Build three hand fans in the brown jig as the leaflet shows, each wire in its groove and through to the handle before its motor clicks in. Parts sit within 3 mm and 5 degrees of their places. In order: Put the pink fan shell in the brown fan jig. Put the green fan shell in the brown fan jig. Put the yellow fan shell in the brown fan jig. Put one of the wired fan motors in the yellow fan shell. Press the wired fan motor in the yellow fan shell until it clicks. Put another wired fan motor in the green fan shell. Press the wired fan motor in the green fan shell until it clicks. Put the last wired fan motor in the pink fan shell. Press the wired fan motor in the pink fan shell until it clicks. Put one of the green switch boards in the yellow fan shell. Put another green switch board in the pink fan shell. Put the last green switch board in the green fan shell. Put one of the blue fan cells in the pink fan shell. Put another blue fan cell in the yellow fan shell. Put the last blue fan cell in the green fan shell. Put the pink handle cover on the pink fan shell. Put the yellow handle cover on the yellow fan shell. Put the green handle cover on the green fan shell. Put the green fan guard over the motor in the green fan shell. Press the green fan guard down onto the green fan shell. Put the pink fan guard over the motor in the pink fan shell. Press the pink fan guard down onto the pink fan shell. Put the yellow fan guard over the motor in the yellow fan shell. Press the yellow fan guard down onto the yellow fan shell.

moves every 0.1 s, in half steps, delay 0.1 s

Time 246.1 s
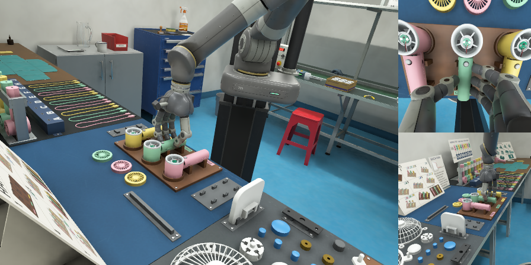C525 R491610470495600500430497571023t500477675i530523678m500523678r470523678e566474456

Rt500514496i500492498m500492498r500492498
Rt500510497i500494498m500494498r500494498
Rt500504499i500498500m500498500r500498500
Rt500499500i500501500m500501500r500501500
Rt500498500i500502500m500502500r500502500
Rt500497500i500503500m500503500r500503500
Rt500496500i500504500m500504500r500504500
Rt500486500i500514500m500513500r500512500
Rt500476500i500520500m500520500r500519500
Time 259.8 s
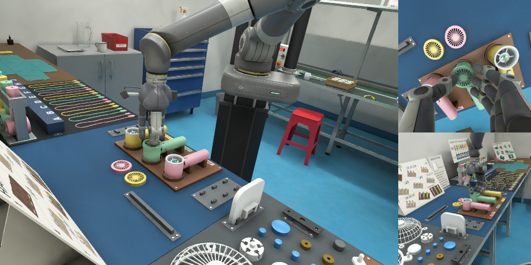C525 R476603456500600499474501597029t500473675i530525678m500525677r470525678e561485449

R500476500t500507498i500497499m500496500r500497499
R500480500t500494502i500504501m500502501r500504501
hold
Rm500503501
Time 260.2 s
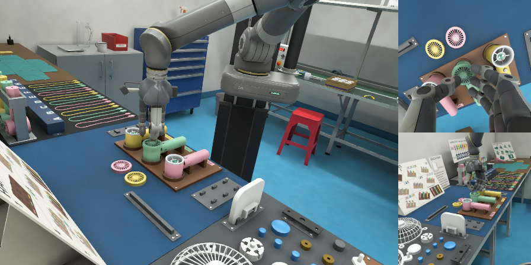C525 R476599456500600500474500597019t500480673i530521677m500523677r470521677e563483450

hold
R499500498t500495500i500504500m500504500r500504500
R488496492t500487500i500513500m500512500r500512500
R475494483t500480500i500520500m500520500r500520500
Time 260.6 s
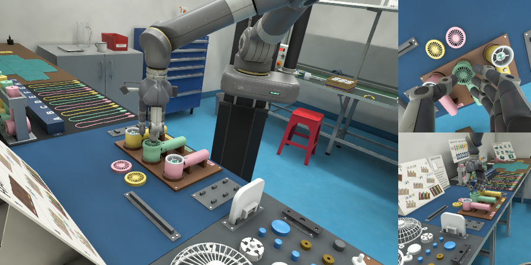C525 R476599456500600500474500597030t500472676i530526678m500526678r470526678e563483450

R455492470t500481500i500519500m500519500r500519500
R442494461502500499500
R436508457
R437526459501500502500e451550479
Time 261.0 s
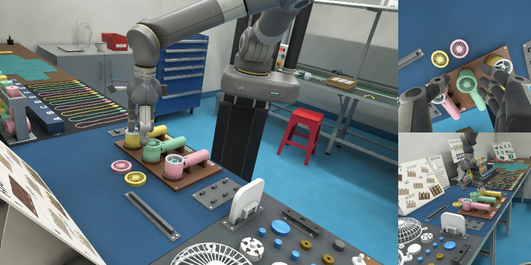C525 R467597450500600501474499597069t500454676i530545678m500545678r470545678e556486448

R449542466t500498500
R463548473
R475540483
R485526492
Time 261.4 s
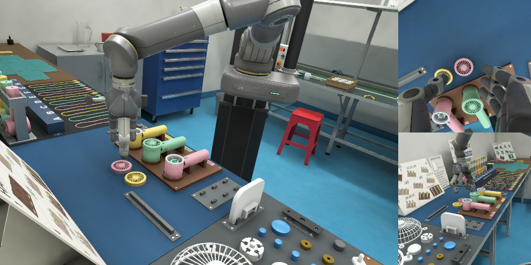C525 R455605442500600502474498597073t500451676i530547678m500547678r470547678e546497444

R494514496
hold
R500500500
hold
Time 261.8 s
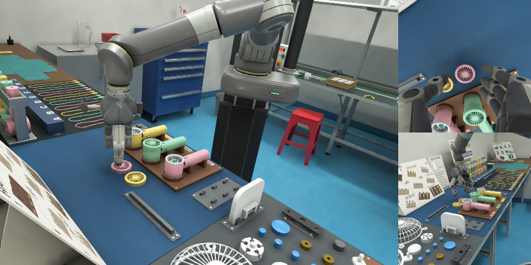C525 R453609441500600501474499597074t500451676i530547678m500547678r470547678e543500443

hold
R501500502500486500500
R501500502500470500500
R501498502500466500500
R503498501500466500500
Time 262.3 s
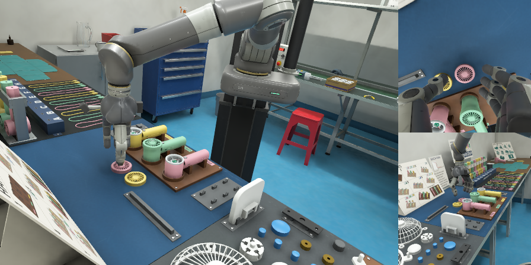C525 R453609441499600501463499593074t500451676i530547678m500547678r470547678e543498444

R503500501500466500500
R503500501500468500500
R501500502500468500500
R503500501500466500500e496490506
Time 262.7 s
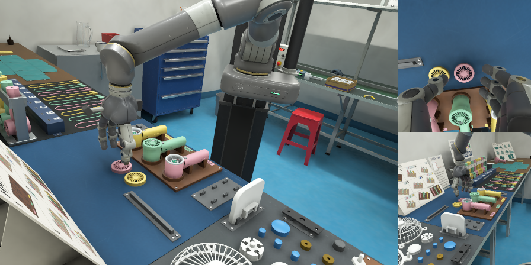C525 R454609441499600501441499580074t500450676i530547678m500547678r470547678e542494446

R502500499500466500500
R503500501500466500500
R501498502500468500500
R501498502500468500500
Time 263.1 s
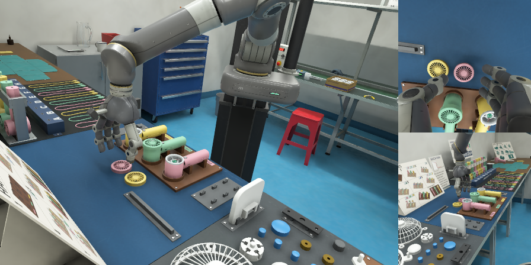C525 R454609442499600501421499562074t500450676i530547678m500547678r470547678e540491448

R503500501500466500500
R503502501500466500500
R501500502500468500500
R503500501500468500500
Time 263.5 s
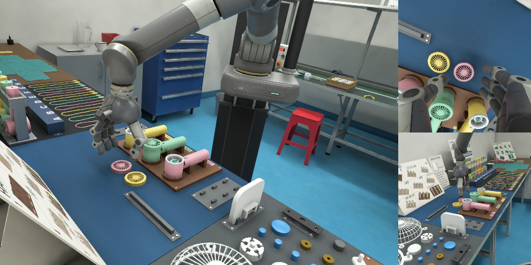C525 R454609442498600500408498539074t500450676i530547678m500547678r470547678e538487450

R503498501500466500500
R503498501500466500500
R501500502500468500500
R501500502500472500500e495492504
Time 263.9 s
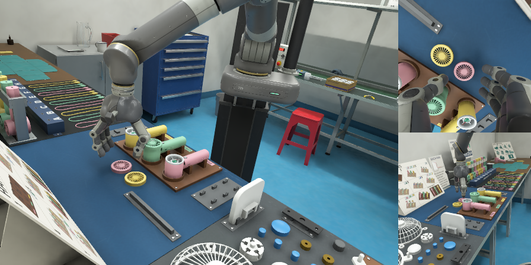C525 R455609442498600500401498514074t500450676i530547678m500547678r470547678e536483453

R501500502500484500500
hold
R500500500500500500500
hold
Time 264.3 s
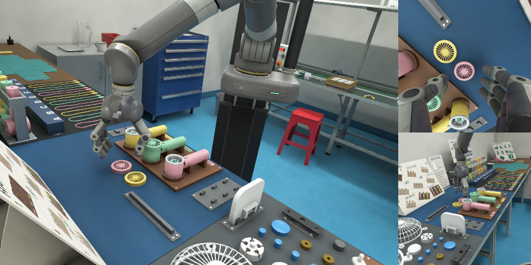C525 R455609442499600500400499500074t500450676i530547678m500547678r470547678e536482454

hold
R497498499503514497500
R495496498503528492500
R495496498505534491500
R495496498505534491500
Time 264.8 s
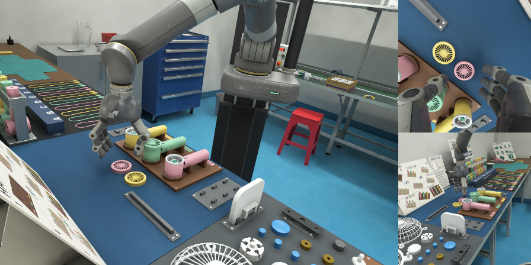C525 R455609442501600501401501511074t500450676i530547678m500547678r470547678e535484453

R495496498505534491500
R493498499506534493500
R495500498506534493500
R497498497507532492500
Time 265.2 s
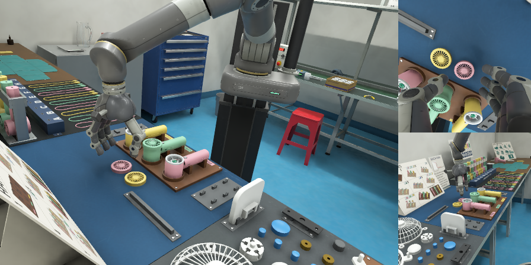C525 R454608442508600504407506537074t500450676i530547678m500547678r470547678e532489451

R495498498507532492500
R493500499507532492500
R495500498507532492500
R495500498508532494500
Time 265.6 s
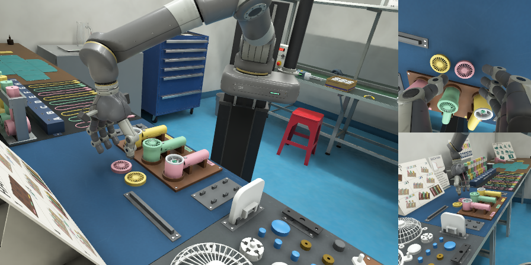C525 R453608441515599506420509560074t500450676i530547678m500547678r470547678e529494449

R495500498511532495500e488532492
R494500496510532493500
R495502498510532493500
R494500501511532495500
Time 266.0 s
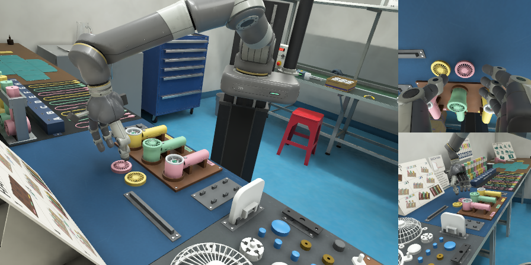C525 R452608441522597509438507579074t500450676i530547678m500547678r470547678e526501448

R495500498511532495500
R497502497513532494500
R495502498513532494500
R495500498511528495500
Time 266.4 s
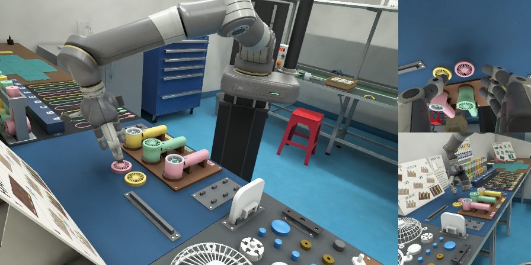C525 R451608441528595511457502590074t500450676i530547678m500547678r470547678e522506448

R497500499507516497500
hold
hold
hold
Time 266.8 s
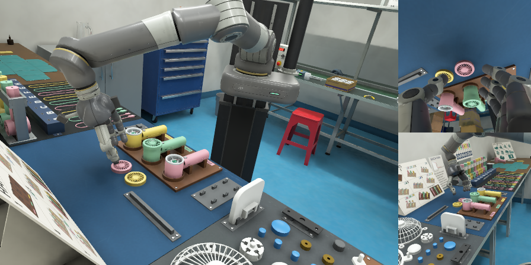C525 R450608440533594513473496596074t500450676i530547678m500547678r470547678e519509448

hold
R503504503493496510500
R509508505487492519500
R513508505485488525500
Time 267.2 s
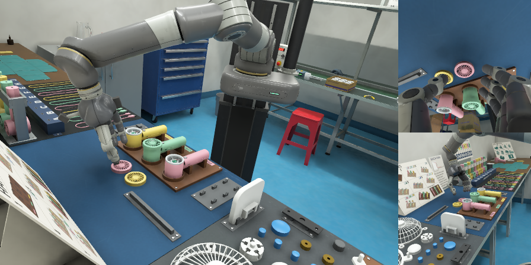C525 R450609441528595510471498596074t500450676i530547678m500547678r470547678e521508448

R511508506484488527500e575476481
R511510506485488529500
R511510506485486529500
R511510506486486531500
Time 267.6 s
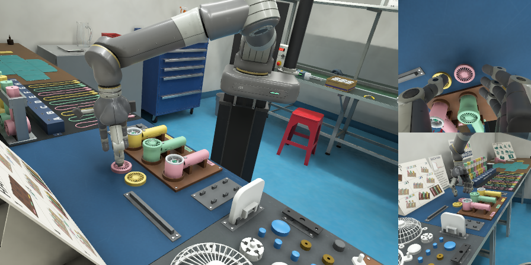C525 R452611441507600500462503592074t500450676i530547678m500547678r470547678e536503444

R511512506487488530500
R511520504490490527500
R505528502492492521500
R500530500495496513500
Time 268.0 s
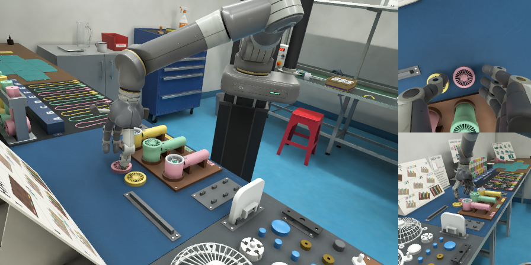C525 R454615442487599491453502588074t500450676i530547678m500547678r470547678e549499443

R497528499
R497518499
hold
hold
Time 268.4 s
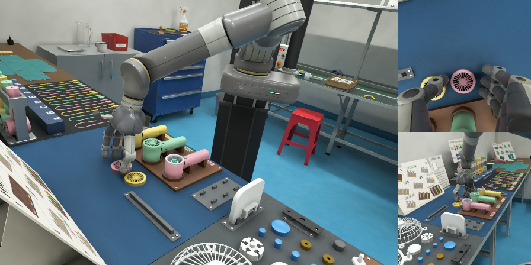C525 R454619442483598490452501588074t500450676i530547678m500547678r470547678e550502442

R501502497r500501501
R501500497
Rr500501501
hold
Rr500501500
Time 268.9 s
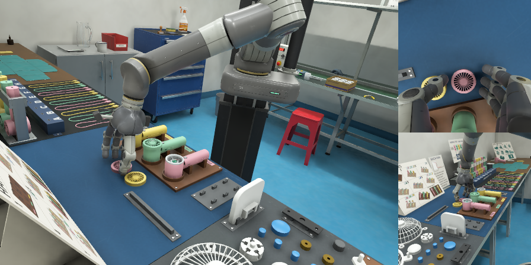C525 R454619442483598490452501588074t500450676i530547678m500547678r470548678e550502442

hold
R500502500t500504500i500496500m500496500r500496500
Rt500505500i500495500m500495500r500493500
Ri500495500r500495500
Rt500505500i500495500m500495500r500495500
Rt500505500i500495500m500495500r500495500
Rt500505500i500495500m500495500
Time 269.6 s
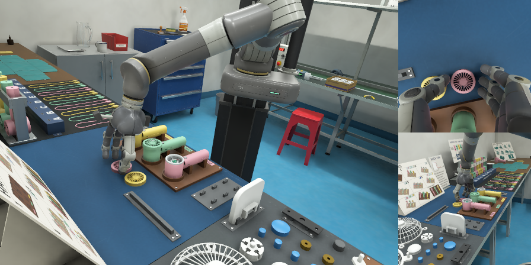C525 R454619442483598490452501588065t500455676i530542678m500543678r470544678e550502442

Rt500504500r500495500
Rt500501500i500499500m500499500r500499500
Rt500503500i500498500m500498500r500498500
Rt500506499i500496499m500497499r500496499
R502498499t500507499m500496499
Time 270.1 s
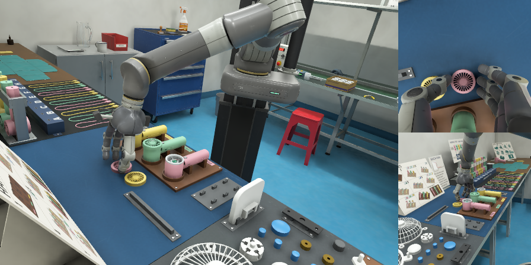C525 R454619442483598490452501588056t500459676i530538678m500538678r470542678e550502442

R502482499t500499500i500501500m500500501r500496500
R500460500t500497501m500501501
R506442499e518468511
R514432498501498497500i500501500e528464513
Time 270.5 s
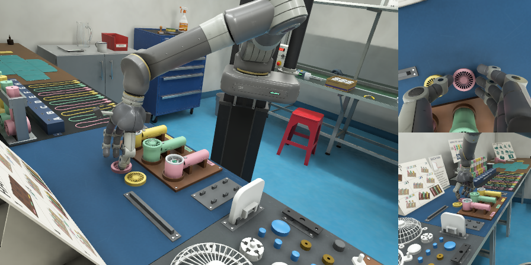C525 R454615442483598489452502588052t500462675i530536678m500537678r470538678e551499443

R531430495503498497500t500499500e536458516
R546438494506500495500
R566454491507500492500
R583470488507498490500
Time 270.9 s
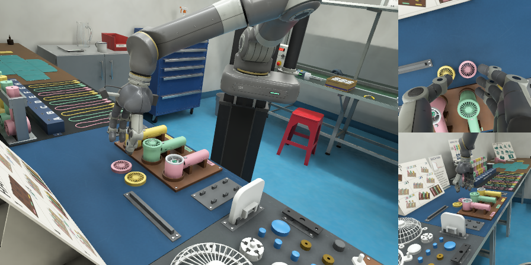C525 R460600441485598491452501588054t500460676i530537678m500537678r470537678e560490446

R592484488508498490500
R598494488509498487500
R595500487509498487500e561496513
R587502488508498490500
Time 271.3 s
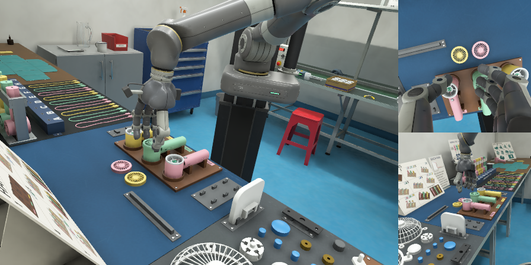C525 R480595439493600496451500587054t500460676i530537678m500537678r470537678e574484450

R566502491507498492500
R541500494504500494500
R519502498502500495500
hold
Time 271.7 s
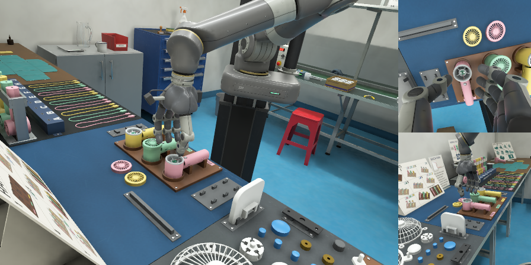C525 R495595437498600500450499587054t500460676i530537678m500537678r470537678e584484453

hold
hold
hold
R483496501500488500500t500492500i500508500m500509500r500508500
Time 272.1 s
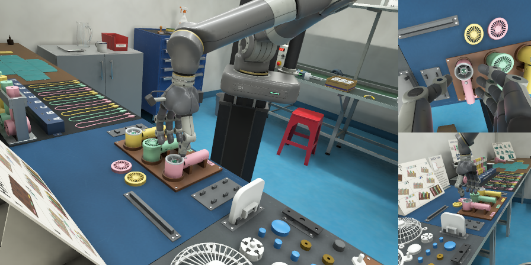C525 R496596437499600501450499587054t500460676i530537678m500537678r470537678e584484453

R467494504500474500500t500490500i500510500m500511500r500510500
R457494507500468500500
R456494505500466500500
R459494506500464500500
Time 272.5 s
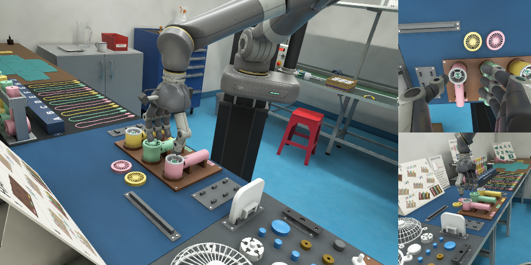C525 R489595438499600501434499575072t500452676i530546678m500547678r470546678e577481453

R459496506500466500500
R460498505500466500500
R460498505498466501500
R461498507498466501500e461494502
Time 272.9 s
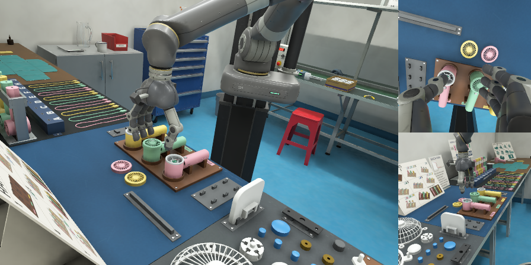C525 R480594439499600500416499554074t500451676i530547678m500548678r470547678e567478453

R460500505500466500500e463496502
R462504504501466502500
R459508506501466502500
R455518508500466500500
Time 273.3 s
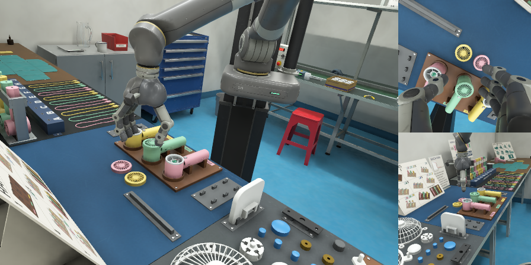C525 R471594440499600500405499530074t500451676i530547678m500548678r470547678e557476454

R452530505498466501500
R450546506498470501500
R452556507500478500500
R461550507500486500500
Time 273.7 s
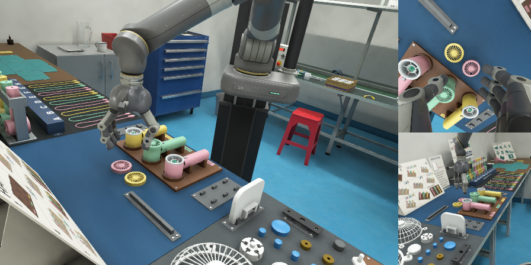C525 R460603441499600500400499506074t500451676i530547678m500548678r470547678e544479454

R476534505499490503500
R490516502
hold
hold
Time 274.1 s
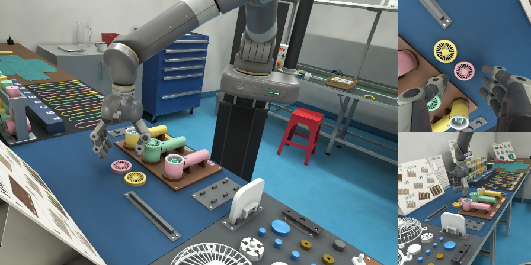C525 R455609442499600500400499499074t500451676i530547678m500548678r470547678e537484452

hold
hold
R498514501
R498532501500502500500
R498542501e490530487
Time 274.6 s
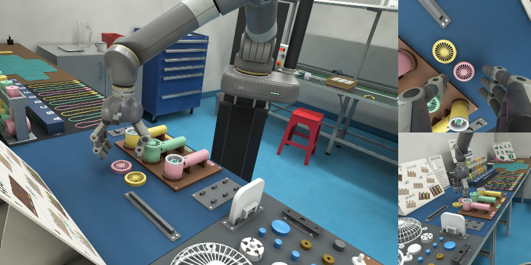C525 R455611442498600500400498500074t500451676i530547678m500548678r470547678e537484452

R500542500e490530487
R500536500500500500500e490524489
R500526500
R501514502
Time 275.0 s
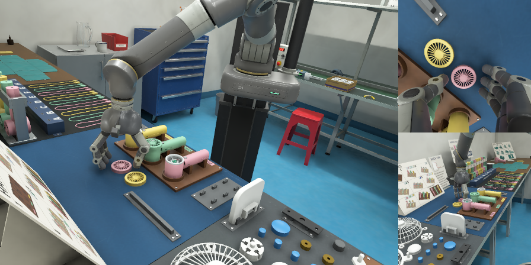C525 R455620442499600500400499501074t500451676i530547678m500548678r470547678e534491449

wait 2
R500502500t500504500i500496500m500496500r500496500
Rt500505500i500495500m500490500r500495500
Rm500495500
Rt500505500i500495500m500495500r500495500
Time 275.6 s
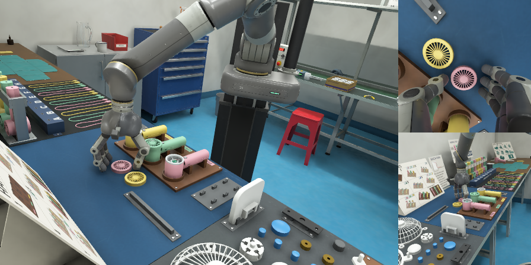C525 R455621443499600500400499501071t500451676i530545678m500545678r470545678e534491449

Rt500505500i500495500m500496500r500495500
Rt500505500i500495500r500495500
R500502500t500505500
Rt500505500
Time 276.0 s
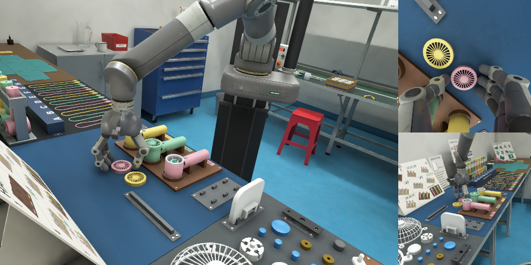C525 R455621442499600500400499501062t500455676i530539678m500540678r470539678e534491449

Rt500501500
Rt500504499i500498499m500497499r500498499
Rt500507499i500497500m500495499r500497500
hold
R500498500t500507499i500497500r500497500
R500482500t500507499i500497500m500495500
R500460500t500507499m500493499r500497499
R506442499t500506499r500498500
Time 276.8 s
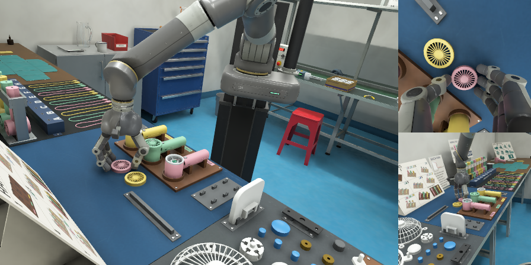C525 R455619442499600500400499501057t500458676i530534678m500539678r470534678e534490450

R514432498t500504500m500493499r500499500
R528432494t500502500m500494499r500501500
R541436494i500501500
R560448492t500501500m500495499e560462516
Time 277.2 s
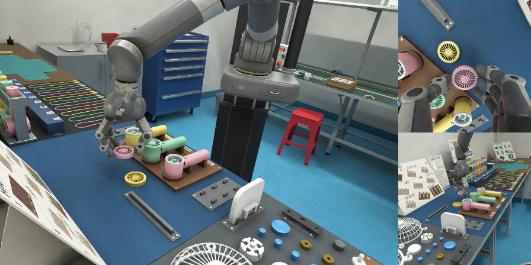C525 R458605442498600499400498501057t500459676i530533678m500540679r470533677e541481453

R579462490e571466516
R591480487i500501500r500501501e574472517
R596492484e574476517
R593498486e569482516
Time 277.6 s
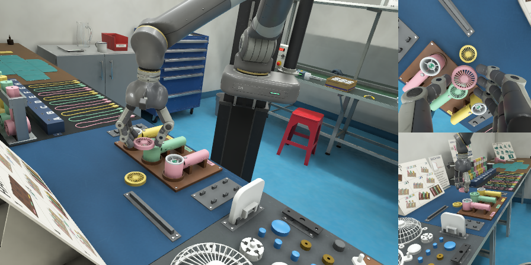C525 R472596440498600499400498501058t500458676i530534678m500539678r470534677e556472458

R587500488e563486517
R566500491e546490514
R541500494e528494509
R519502498e512498503
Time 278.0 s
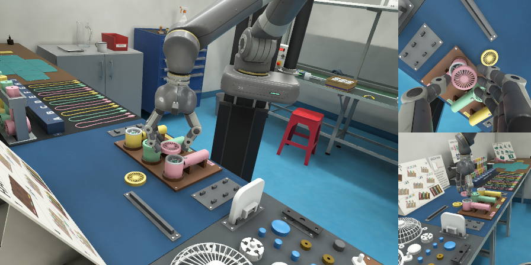C525 R493596437498600500400498501058t500458676i530534678m500539678r470535678e570468461

R506502499
R500500500
hold
hold
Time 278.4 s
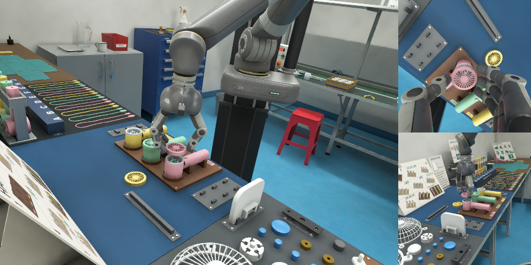C525 R496596436498600500400498501058t500458676i530534678m500539678r470535678e572468462

hold
R500514500503502497500
R499526498504502494500
R499532498
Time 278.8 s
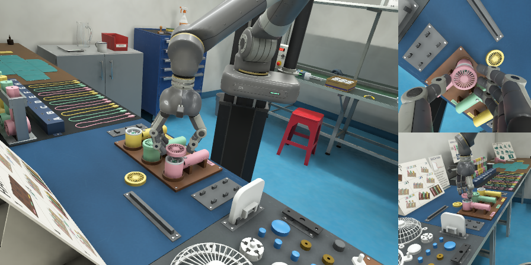C525 R496598436500600501400500502058t500458676i530534678m500539678r470535678e571469461

R499528498
R501522502
R498516501
R500508500
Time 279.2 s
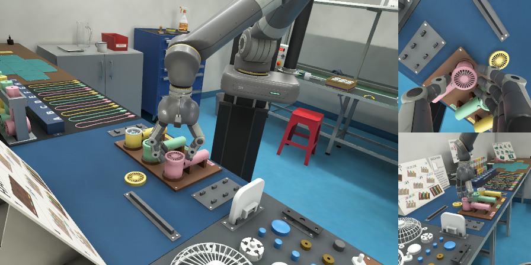C525 R496604436501600502400501501058t500458676i530534678m500539678r470535678e569473457

hold
hold
hold
Rt500501500m500498500
Rt500501500m500500501
